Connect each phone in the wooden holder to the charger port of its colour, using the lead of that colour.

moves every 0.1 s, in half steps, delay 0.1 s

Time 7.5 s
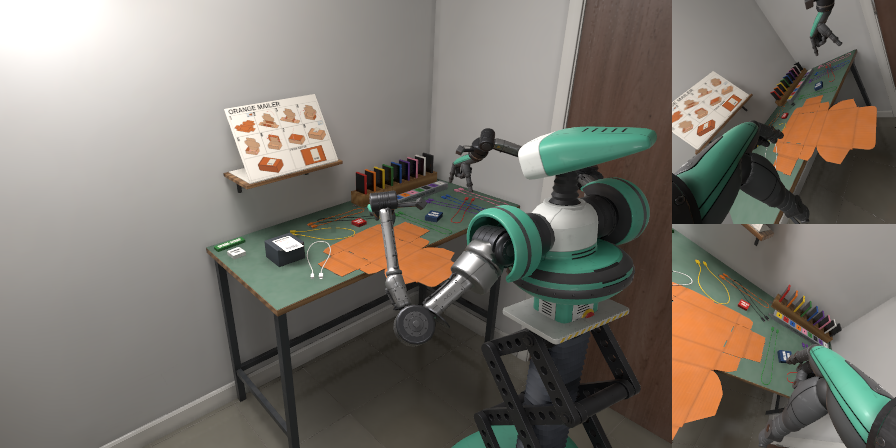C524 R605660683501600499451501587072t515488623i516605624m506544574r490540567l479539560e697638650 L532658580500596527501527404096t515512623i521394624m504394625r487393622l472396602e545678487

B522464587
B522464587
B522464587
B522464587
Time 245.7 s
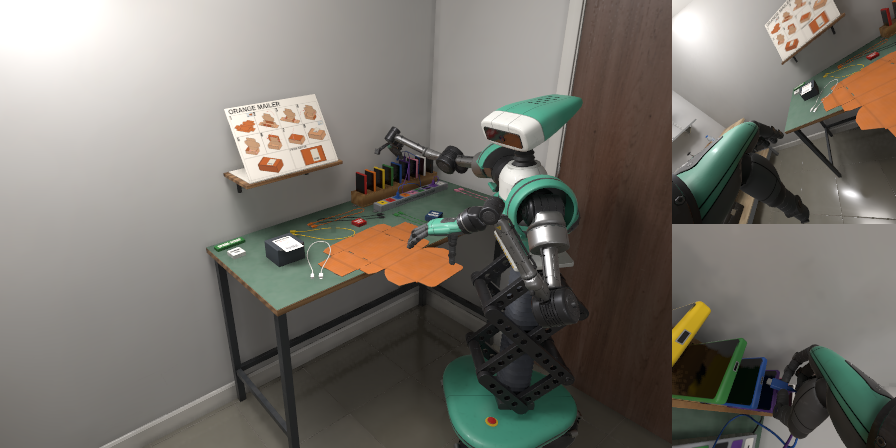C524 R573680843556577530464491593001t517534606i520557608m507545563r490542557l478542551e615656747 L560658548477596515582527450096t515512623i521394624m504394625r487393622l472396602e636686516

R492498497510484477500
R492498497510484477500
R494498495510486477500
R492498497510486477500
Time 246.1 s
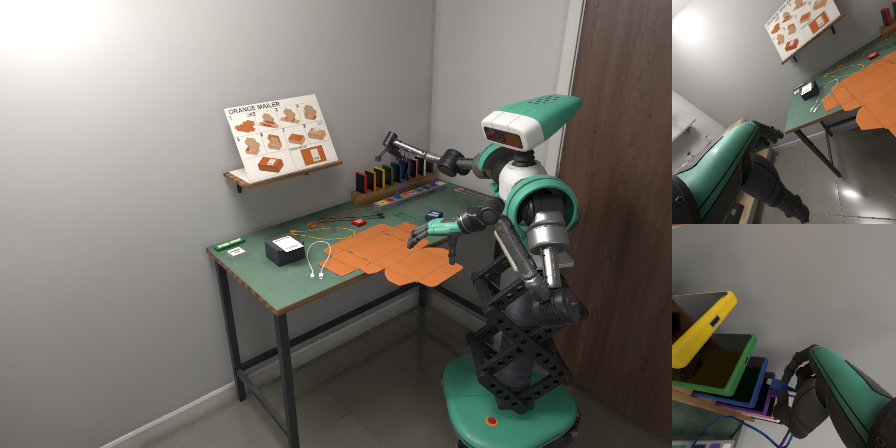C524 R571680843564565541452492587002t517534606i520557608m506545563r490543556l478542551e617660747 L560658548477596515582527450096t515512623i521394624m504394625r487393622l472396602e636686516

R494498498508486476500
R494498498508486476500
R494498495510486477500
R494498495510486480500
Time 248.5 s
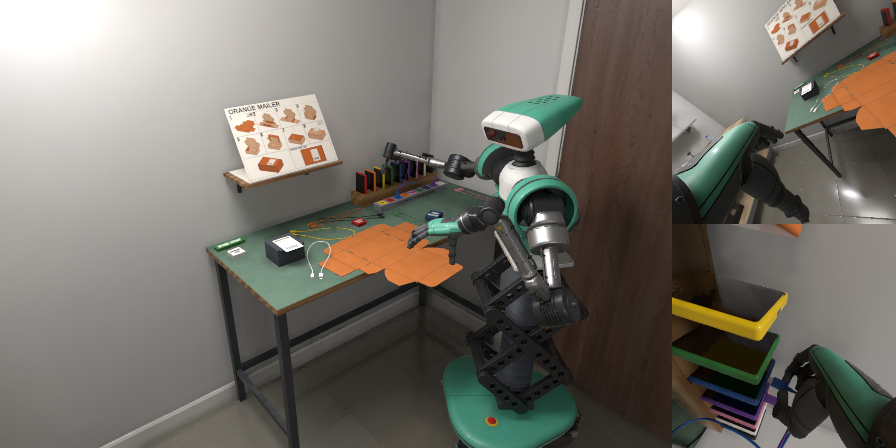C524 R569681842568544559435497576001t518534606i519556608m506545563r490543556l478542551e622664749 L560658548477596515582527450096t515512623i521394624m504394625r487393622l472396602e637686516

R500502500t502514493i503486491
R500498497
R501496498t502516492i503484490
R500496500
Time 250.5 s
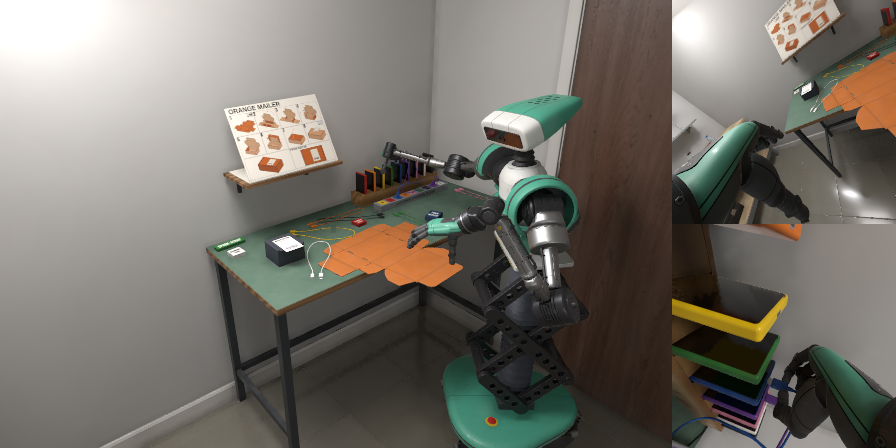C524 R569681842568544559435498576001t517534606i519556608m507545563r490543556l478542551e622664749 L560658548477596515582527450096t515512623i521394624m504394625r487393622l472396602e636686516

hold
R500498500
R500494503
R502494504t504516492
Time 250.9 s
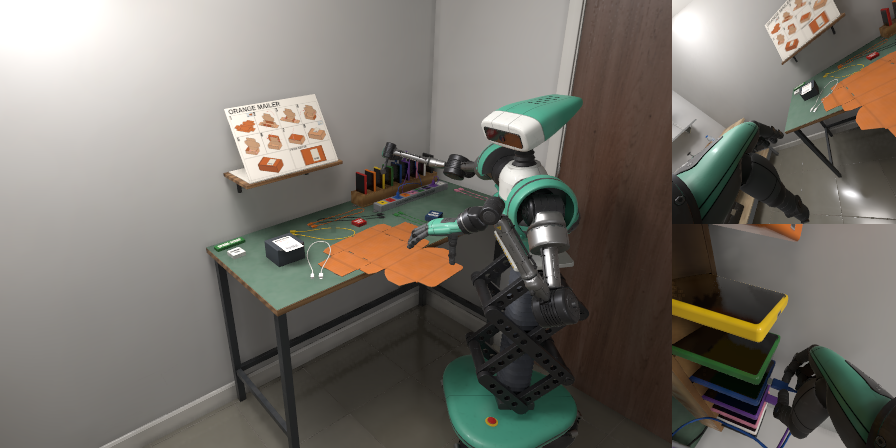C524 R569681841568544559435498576001t517534606i519556608m507545563r490543556l478542551e622664749 L560658548477596515582527450096t515512623i521394624m504394625r487393622l472396602e636686516

R504498505
R502500504
R500502503
R500504500
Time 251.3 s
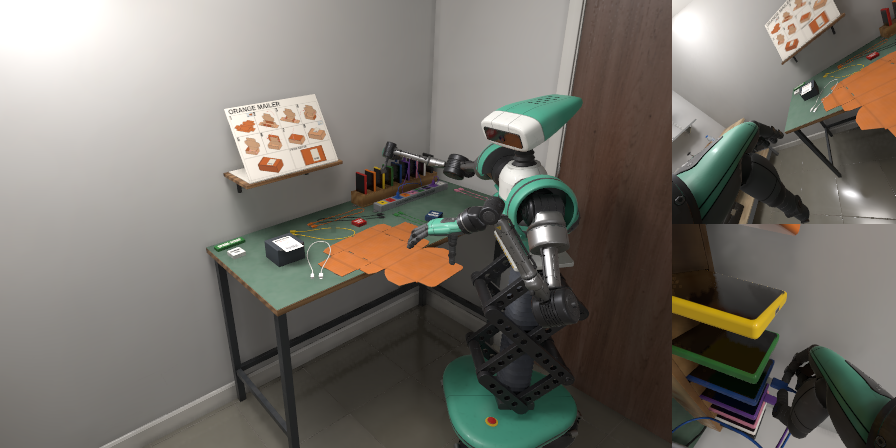C524 R569680842568544559435498576001t518534606i519556608m507545563r490543556l478542551e622664749 L560658548477596515582527450096t515512623i521394624m504394625r487393622l472396602e636686516

R500504500
R500504500
hold
hold
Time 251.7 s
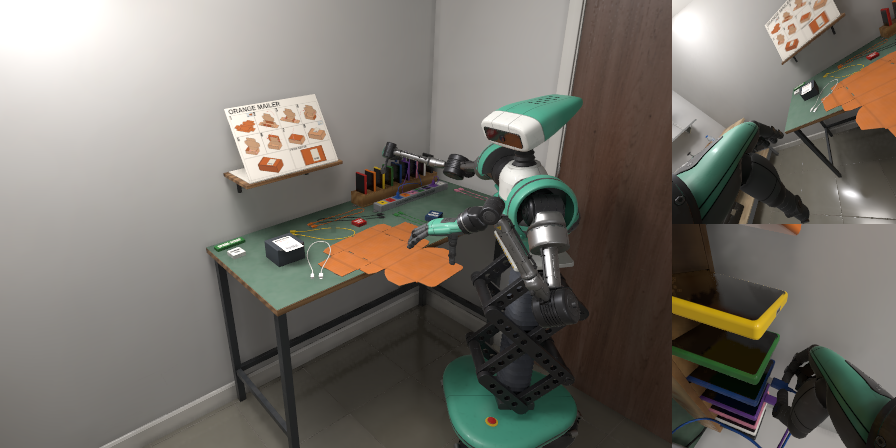C524 R569681842568544559435498576001t518534606i519556608m507545563r490543556l478542551e622664749 L560658548477596515582527450096t515512623i521394624m504394625r487393622l472396602e636686516

R502500501498500503500
R502496501495500506500
R505496504489500514500
R506496505483500522500
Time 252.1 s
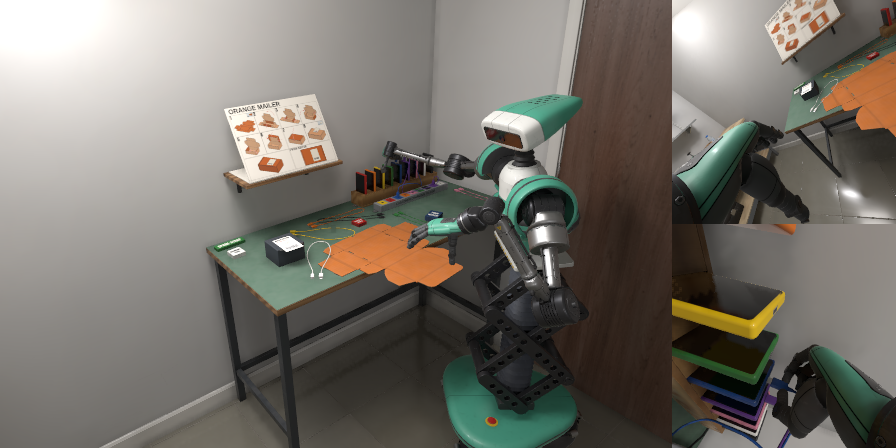C524 R569681843566548558435498576001t518534606i519556608m507545563r490543556l478542551e623664749 L560658548477596515582527450096t515512623i521394624m504394625r487393622l472396602e637686516

R509498504478500529500
R509500504478500529500
R506500505481500526500
R503504502484500521500e514492508
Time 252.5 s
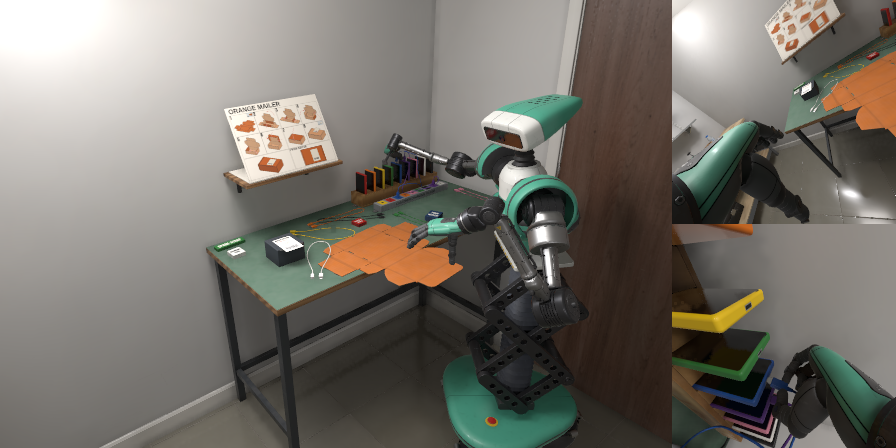C524 R571681843555568549436496577001t518534606i519556608m507545563r490543556l478542551e626662751 L560658548477596515582527450096t515512623i521394624m504394625r487393622l472396602e636686516

R502506501492500511500
R502504501
R500502500
hold
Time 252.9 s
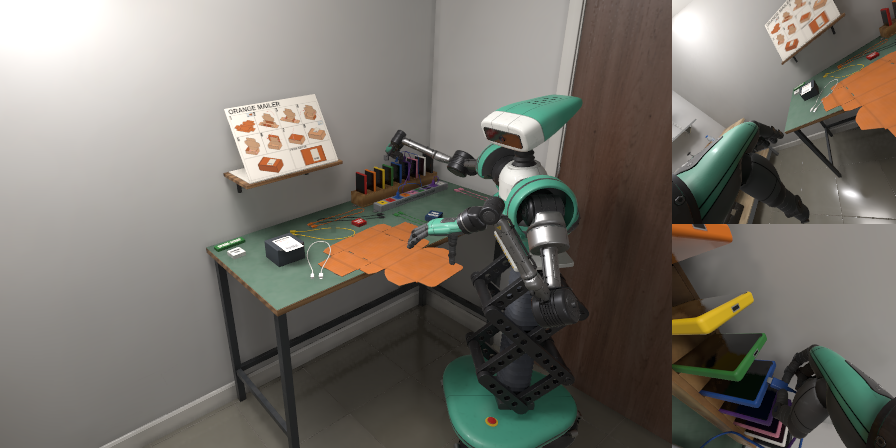C524 R571683843550574545436496577001t518534606i519556608m507545563r490543556l478542551e627662752 L560658548477596515582527450096t515512623i521394624m504394625r487393622l472396602e636686516

hold
R502500501
R503500502
hold
R502500504
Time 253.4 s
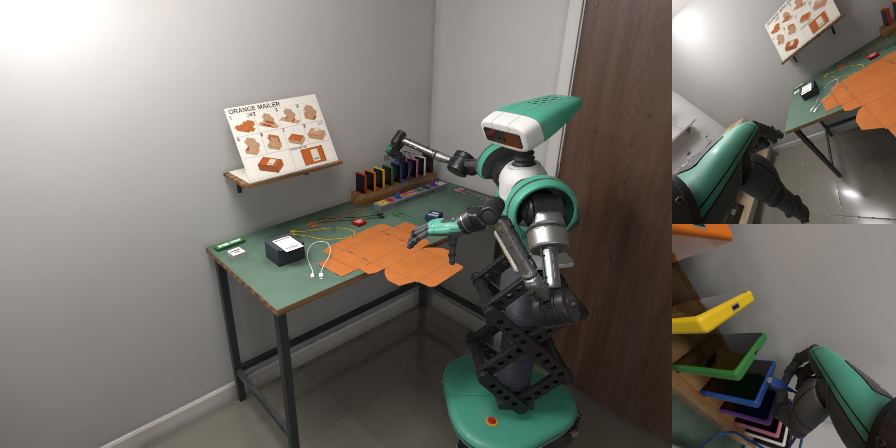C524 R571683844550574545436496577001t518534606i519556608m507545563r490543556l478542551e628662752 L560658548477596515582527450096t515512623i521394624m504394625r487393622l472396602e636686516

R502502504
R502504501
hold
hold
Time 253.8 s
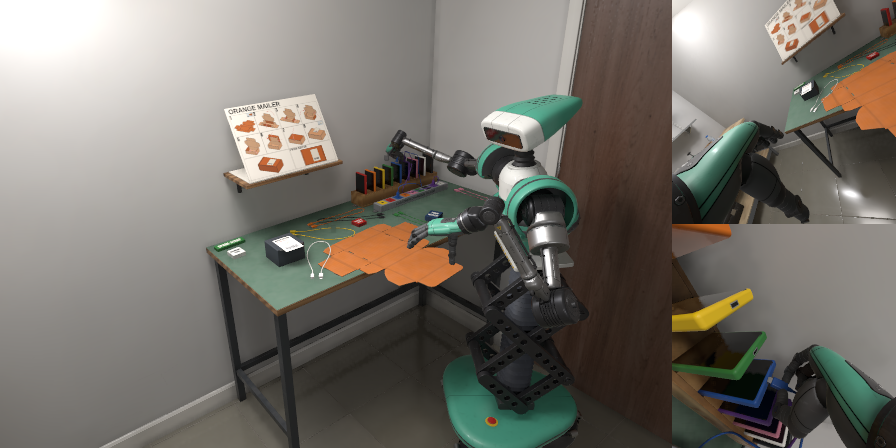C524 R571683844550574545436496577001t518534606i519556608m507545563r490543556l478542551e628662752 L560658548477596515582527450096t515512623i521394624m504394625r487393622l472396602e636686516

hold
hold
R502500501
R500498503
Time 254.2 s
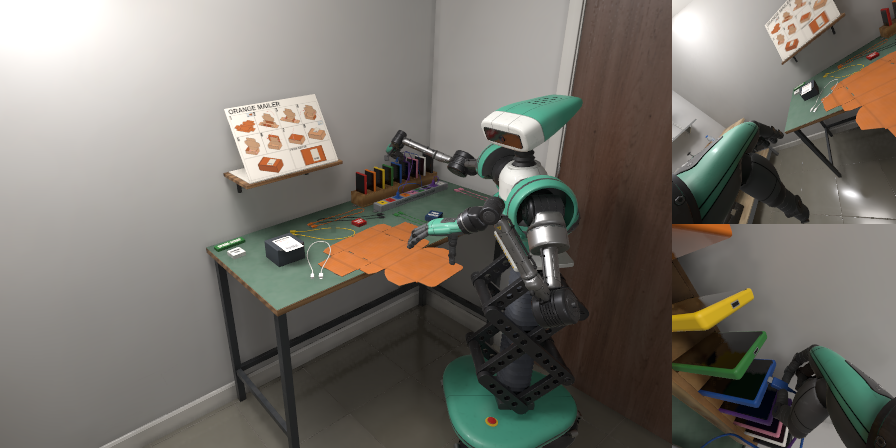C524 R571683844550574545436496577001t518534606i519556608m507545563r490543556l478542551e628662752 L560658548477596515582527450096t515512623i521394624m504394625r487393622l472396602e636686516

R502496504
R502498504
hold
R502500501
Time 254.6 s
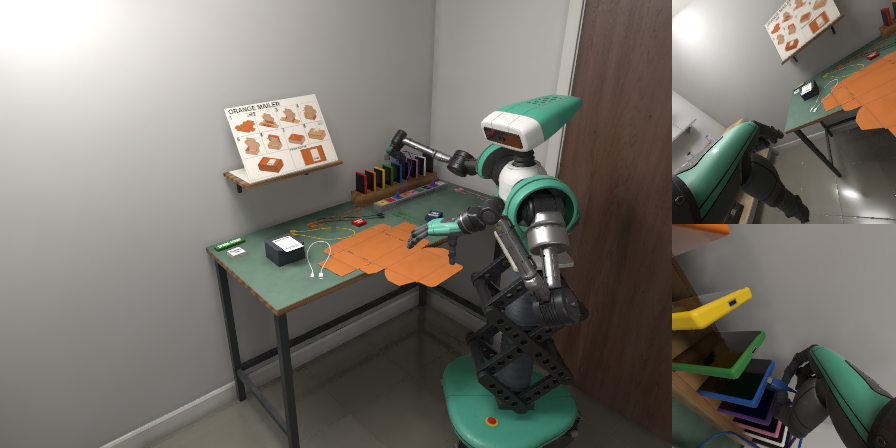C524 R572683845550574545436496577001t518534606i519556608m507545563r490543556l478542551e628661752 L560658548477596515582527450096t515512623i521394624m504394625r487393622l472396602e636686516

hold
hold
R500502500
R498502499
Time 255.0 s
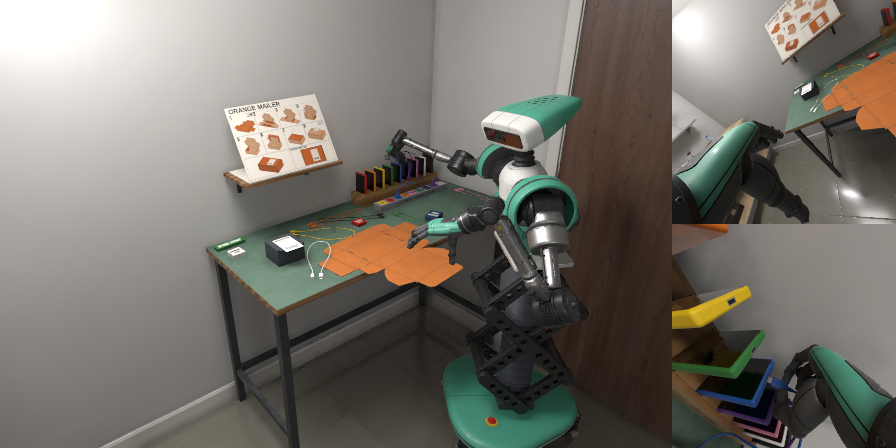C524 R572683845550574545436496577001t518534606i519556608m507545563r490543556l478542551e628661752 L560658548477596515582527450096t515512623i521394624m504394625r487393622l472396602e636686516

R498504499
R498504499
R498504499
hold
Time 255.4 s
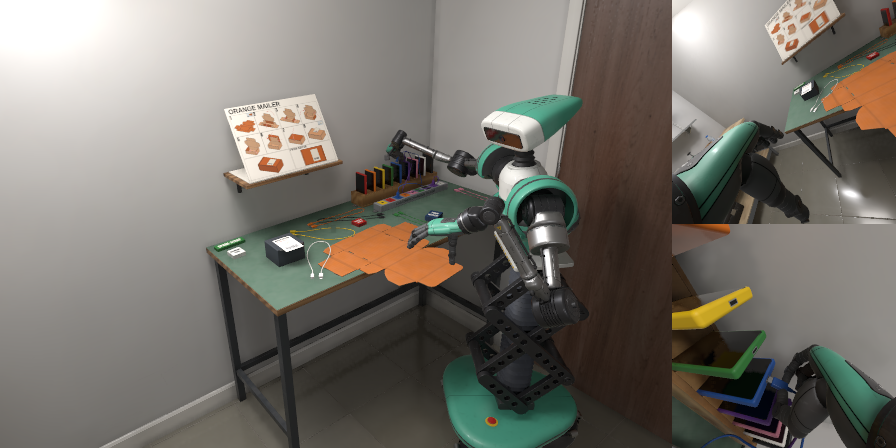C524 R572683844550574545436496577001t518534606i519556608m507545563r490543556l478542551e628661752 L560658548477596515582527450096t515512623i521394624m504394625r487393622l472396602e636686516

hold
hold
hold
R498502499504500495500
R497500498508500489500
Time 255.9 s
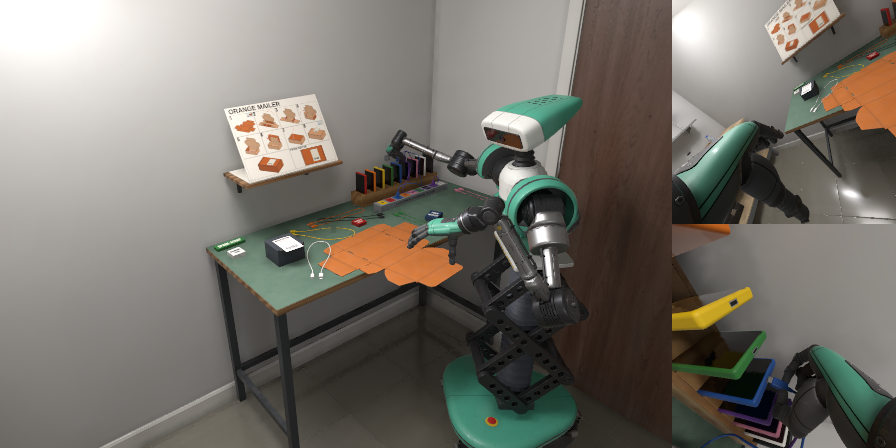C524 R572683844550574545436496577001t518534606i519556608m507545563r490543556l478542551e627662752 L560658548477596515582527450096t515512623i521394624m504394625r487393622l472396602e636686516

R495500496511500486500
R494500495513500482500
R494500495513500482500
R494502495512500484500
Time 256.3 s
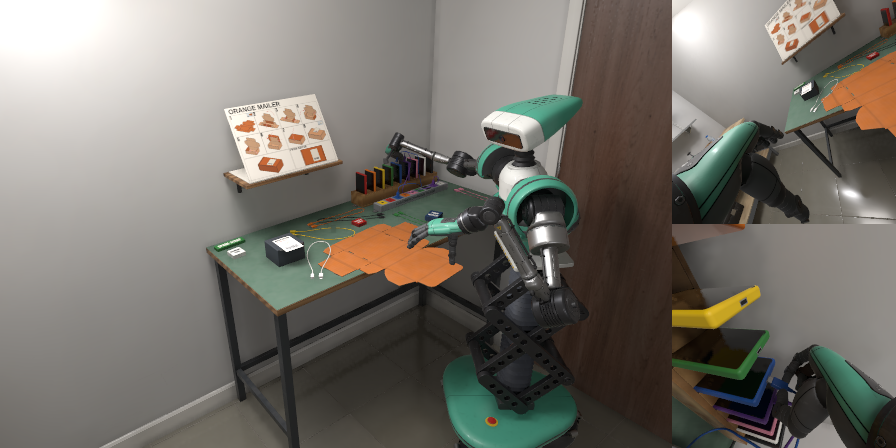C524 R571682844557564551436496577001t518534606i519556608m507545563r490543556l478542551e626662751 L560658548477596515582527450096t515512623i521394624m504394625r487393622l472396602e636686516

R495502496510500487500
R495502496507500490500
R497502498503500492500
hold
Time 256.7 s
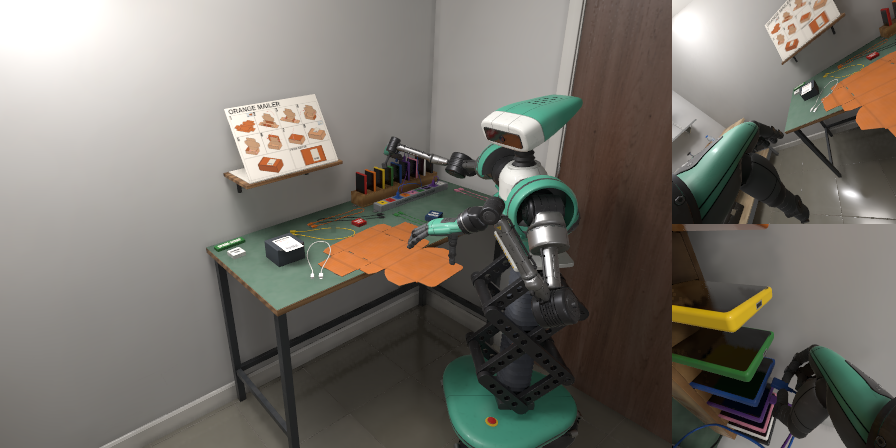C524 R570681843562556555436496577001t518534606i519556608m507545563r490543556l478542551e624663750 L560658548477596515582527450096t515512623i521394624m504394625r487393622l472396602e636686516

hold
R497502498501498498500
R495502496502498497500
R495504496504500495500
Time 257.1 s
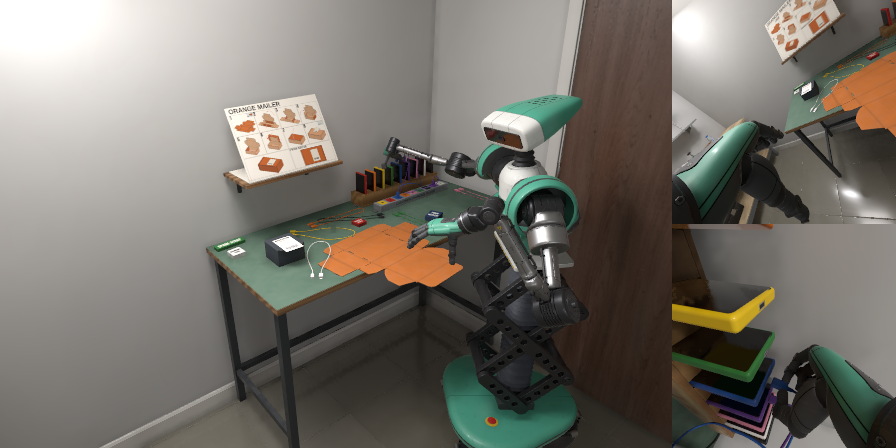C524 R570681843563555555435497576001t518534606i519556608m507545563r490543556l478542551e624663750 L560658548477596515582527450096t515512623i521394624m504394625r487393622l472396602e636686516

R495504496504500495500
R494504495504500495500
hold
R495504496
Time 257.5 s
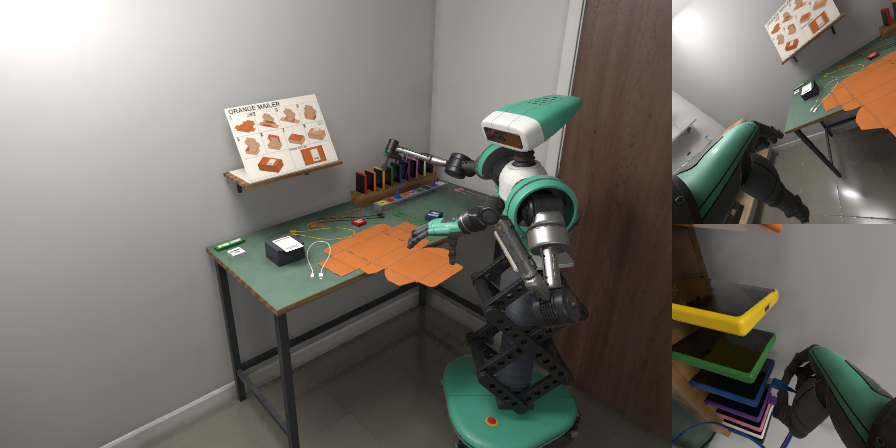C524 R570681843564551557435497576001t518534606i519556608m507545563r490543556l478542551e623663750 L560658548477596515582527450096t515512623i521394624m504394625r487393622l472396602e636686516

hold
hold
hold
R495504496501500496500t504514492i502487492
